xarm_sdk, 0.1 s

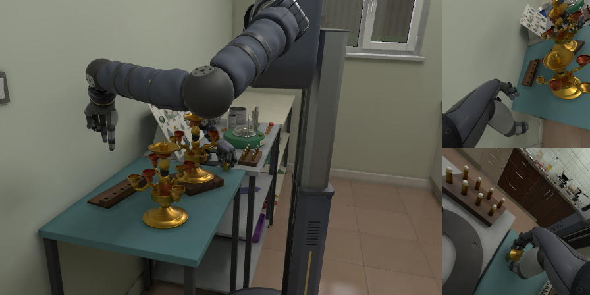R 168 -406 29, 1 0 -100, -97 22 -1, 22, tips 15 29 124, 24 65 125, 6 66 125, -10 40 61, -21 40 55. L 507 193 332, 0 0 -100, -38 92 0, 58, tips 15 -10 125, 23 -83 126, 6 -83 125, -10 -40 66, -22 -39 59. Base. Camera 223 1152 656, -2 -94 -33, -100 1 3
right.set_servo_cartesian([167.7, -406.5, 29.1, -179.7, 0.3, -103.0])
right.set_gripper_position(194)
right.move_thumb(15.1, 28.8, 124.0)
right.move_index(23.8, 65.4, 125.4)
right.move_middle(5.7, 66.0, 124.7)
right.move_ring(-9.7, 40.0, 60.6)
right.move_little(-20.8, 40.0, 54.6)
left.set_servo_cartesian([507.1, 192.7, 332.0, 179.8, -0.1, -157.6])
left.set_gripper_position(516)
left.move_thumb(15.0, -9.8, 124.7)
left.move_index(23.4, -83.5, 125.7)
left.move_middle(6.4, -82.9, 125.0)
left.move_ring(-10.0, -40.0, 66.1)
left.move_little(-21.7, -38.9, 59.3)
base.move(0.0, 0.0, 0.0)

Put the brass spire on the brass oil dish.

right.set_servo_cartesian([167.8, -406.5, 34.0, -179.7, 0.3, -103.0])
right.set_gripper_position(63)
right.move_thumb(18.1, 51.9, 115.9)
right.move_index(22.1, 53.4, 121.4)
right.move_middle(5.5, 55.3, 120.6)
right.move_ring(-9.8, 40.0, 58.9)
right.move_little(-20.8, 39.7, 52.9)
left.set_servo_cartesian([507.2, 192.7, 331.9, 179.8, -0.1, -157.6])
left.set_gripper_position(518)
left.move_index(23.4, -83.4, 125.8)
left.move_middle(6.4, -82.8, 125.0)
left.move_ring(-10.0, -40.0, 66.2)
left.move_little(-21.5, -38.9, 59.4)
base.move(-0.1, 0.0, 0.0)
